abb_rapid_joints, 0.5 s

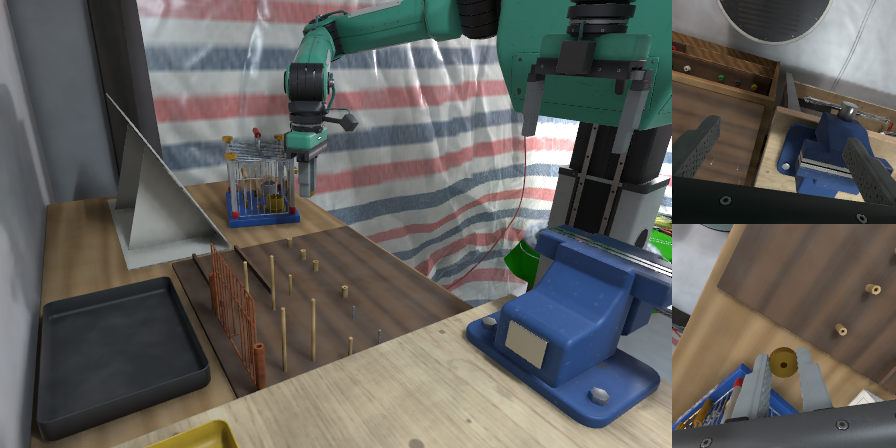R joints 62 69 -83 121 -108 78 -74, 453 -340 109, 1 1 -100, 80 60 1, 23. L joints 86 34 -81 142 -87 97 -72, 323 100 282, 0 0 -100, 0 100 0, 110. Torso joints 750. Base. Camera 911 373 387, -55 -74 -39, -81 59 2
T_ROB_R: MoveAbsJ [61.9,69.1,-82.6,120.6,-108.4,78.2,-74.4], vmax, fine, tool0;
T_ROB_R: g_MoveTo 23.3;
T_ROB_L: MoveAbsJ [85.6,33.9,-81.1,141.8,-87.2,96.9,-72.2], vmax, fine, tool0;
T_ROB_L: g_MoveTo 110.0;
Set_torso [749.9];
Set_base [0.0,0.0,0.0];

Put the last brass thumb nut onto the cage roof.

T_ROB_R: MoveAbsJ [68.4,81.4,-78.0,122.8,-97.7,83.5,-139.8], vmax, fine, tool0;
T_ROB_R: g_MoveTo 13.5;
T_ROB_L: MoveAbsJ [85.6,33.9,-81.1,141.7,-87.2,96.9,-72.3], vmax, fine, tool0;
Set_base [-0.1,0.1,0.0];
